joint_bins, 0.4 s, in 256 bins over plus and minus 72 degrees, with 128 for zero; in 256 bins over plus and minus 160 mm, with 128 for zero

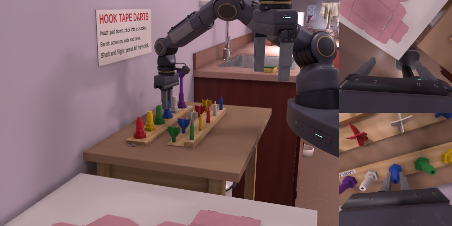R joints -7 63 -65 74 44 60 169, 525 -433 900, 0 0 -100, 66 76 0, 21. L joints -14 12 -13 93 -18 76 5, 431 270 1140, 0 0 -100, 0 -100 0, 110. Torso joints 570. Camera 780 1034 1266, -17 -95 -26, -98 18 0

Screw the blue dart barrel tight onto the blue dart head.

128 128 128 128 128 128 128 83 128 128 128 128 128 128 128 255 128
